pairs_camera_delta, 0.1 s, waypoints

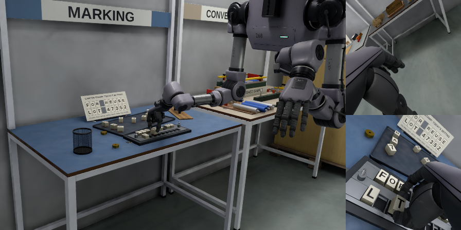R -86 64 1491, -5 96 26, -64 -23 73, 13, tips 15 27 124, 22 65 125, 5 45 63, -12 43 56, -28 40 51. L 310 31 875, -5 97 25, 53 -19 83, 96, tips 15 12 123, 26 -105 124, 5 -106 125, -16 -106 122, -40 -102 103. Base. Camera 501, 5 -96 -26

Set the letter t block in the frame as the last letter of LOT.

R: position x=+0 y=+6 z=+2 rotation rx=+0.0 ry=-0.4 rz=-0.1 grip=-13 thumb thumb_x=+3 thumb_y=+13 thumb_z=-3 index index_x=-1 index_y=-12 index_z=-4 middle middle_x=+0 middle_y=+0 middle_z=+0 ring ring_x=+0 ring_y=-1 ring_z=+0 little little_x=+0 little_y=+0 little_z=+0 | L: position x=+0 y=+0 z=+0 rotation rx=+0.1 ry=+0.2 rz=-0.2 thumb thumb_x=+0 thumb_y=+0 thumb_z=+0 middle middle_x=+0 middle_y=+0 middle_z=+0 | base forward=+0 left=+0 turn_left=+0.0
